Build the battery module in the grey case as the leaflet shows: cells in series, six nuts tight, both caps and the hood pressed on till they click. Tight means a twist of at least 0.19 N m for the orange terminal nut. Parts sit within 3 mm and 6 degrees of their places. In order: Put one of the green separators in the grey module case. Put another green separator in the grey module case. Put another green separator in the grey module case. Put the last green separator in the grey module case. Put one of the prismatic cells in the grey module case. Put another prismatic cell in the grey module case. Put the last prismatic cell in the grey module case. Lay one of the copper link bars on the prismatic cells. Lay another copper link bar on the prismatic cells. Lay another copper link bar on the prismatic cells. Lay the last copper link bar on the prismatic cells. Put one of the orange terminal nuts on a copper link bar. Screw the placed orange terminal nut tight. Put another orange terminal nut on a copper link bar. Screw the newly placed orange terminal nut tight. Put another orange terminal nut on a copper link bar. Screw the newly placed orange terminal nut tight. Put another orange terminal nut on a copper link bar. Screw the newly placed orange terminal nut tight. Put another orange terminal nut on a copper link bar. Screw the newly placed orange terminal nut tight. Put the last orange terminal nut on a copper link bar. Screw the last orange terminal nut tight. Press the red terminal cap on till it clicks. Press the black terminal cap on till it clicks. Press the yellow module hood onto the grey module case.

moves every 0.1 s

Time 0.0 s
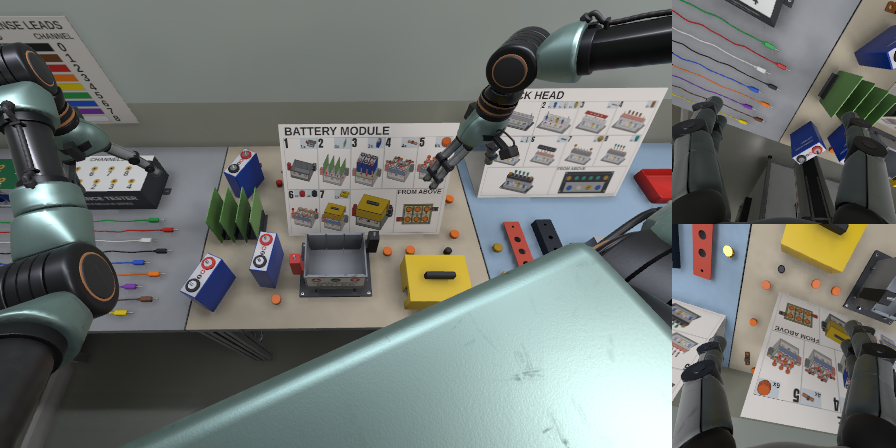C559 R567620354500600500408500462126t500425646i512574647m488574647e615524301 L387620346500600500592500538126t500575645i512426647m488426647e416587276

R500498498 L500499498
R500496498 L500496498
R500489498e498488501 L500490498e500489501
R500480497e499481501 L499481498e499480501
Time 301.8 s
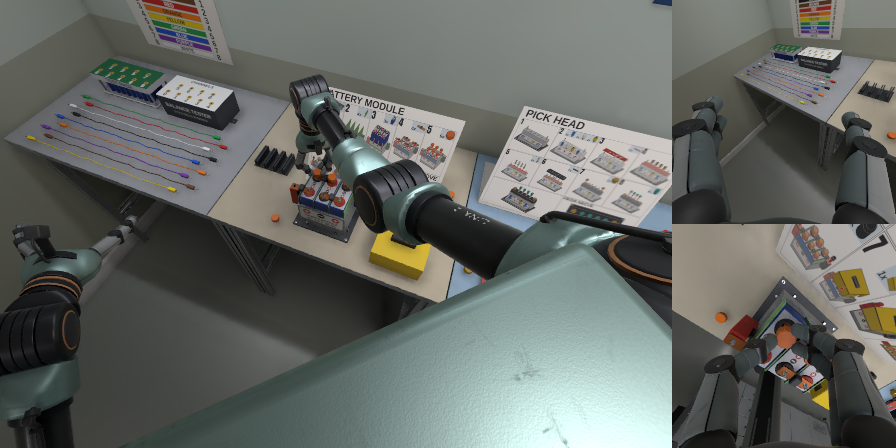C559 R487658387500600500597500525015t500484645i512516646m488516646e522593316 L389612313460537584591525532126t500575645i512426647m488426647e425624193

R502500501500559500500
R502499500500560500500
R502499500500559500500
R502499500500549500500t500506498i500496499m500495499
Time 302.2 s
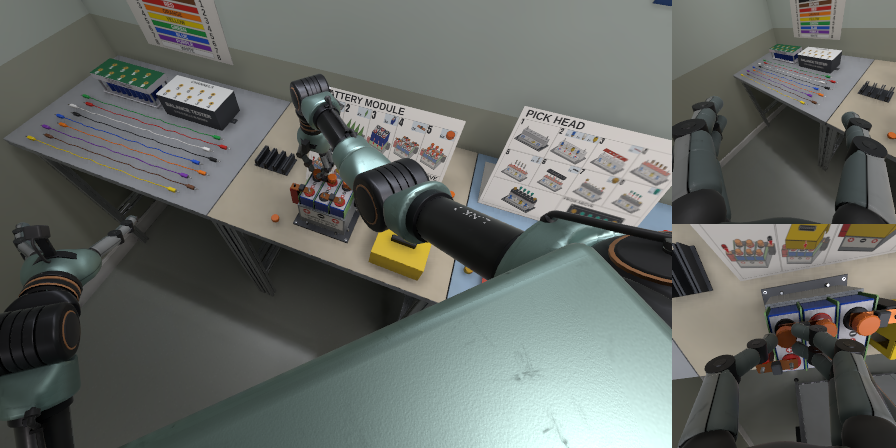C559 R487658387500600500582500443014t500485645i512516646m488516646e522593316 L389612313460537584591525532126t500575645i512426647m488426647e425624193

R502499499500506500500t500502500i500499500m500499500
R501498498500465500500t500499500i500501500m500501500
R501498498500445500500t500498500i500502500m500502500
R501497499500442500500t500497500i500503500m500503500
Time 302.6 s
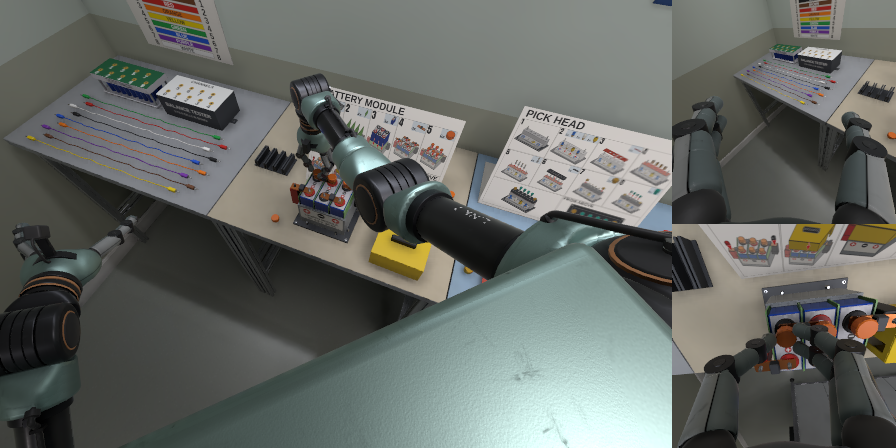C559 R487658387500600499594500466018t500483646i512518647m488517647e522593316 L389612313460537584591525532126t500575645i512426647m488426647e425624193

R501497498500440500500t500497500m500503500
R501498498500440500500
R502499497500439500500t500497500
R502499498500440501500
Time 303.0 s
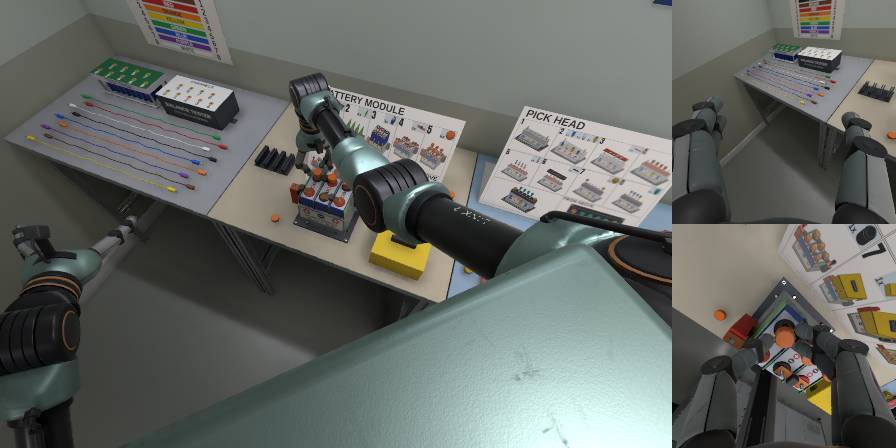C559 R487657387501600500587500549024t500480646i512520647m488520647e522593316 L389612313460537584591525532126t500575645i512426647m488426647e425624193

R501499498500441501500
R502499499500440500500
R502499498500441500500i500501500
R502498499500440500500
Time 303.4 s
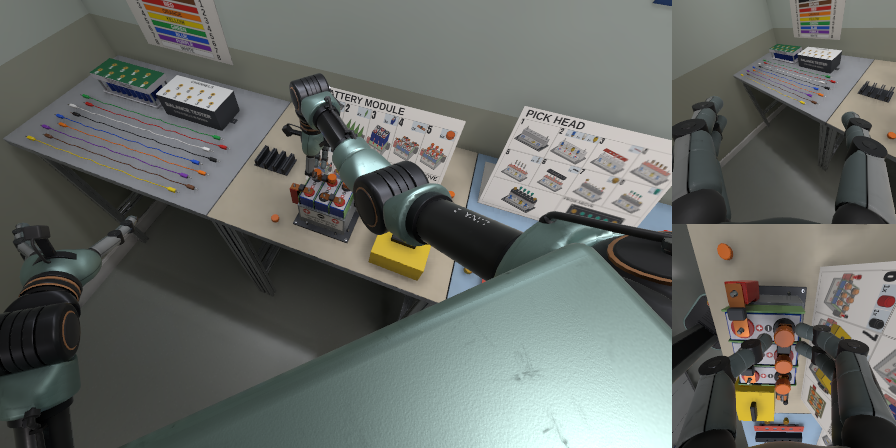C559 R487657387501600500520500598025t500478646i512520647m488520647e522594315 L389612313460537584591525532126t500575645i512426647m488426647e425624193

R501498499500441501500
R502499499500442501500
R502499499500441500500
R502499499500441500500
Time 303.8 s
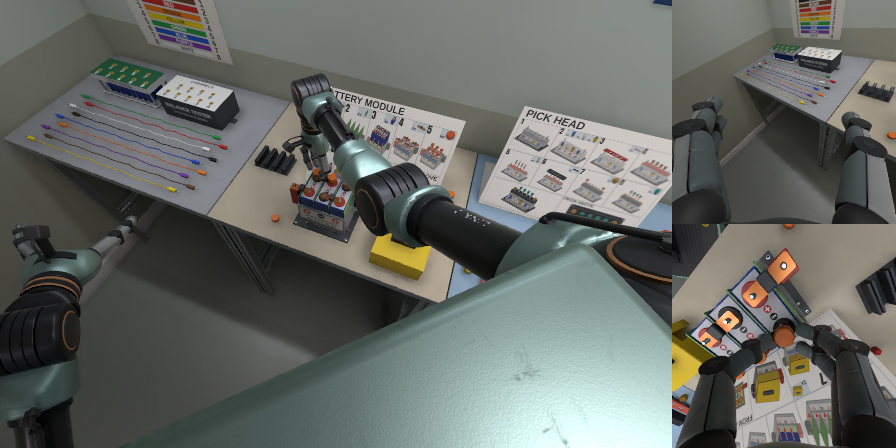C559 R487657387500600500439500579026t500478646i512521647m488520647e522594315 L389612313460537584591525532126t500575645i512426647m488426647e425624193

R501499499500442500500
R501499499500441500500
R501499499500441500500
R501498500500440501500
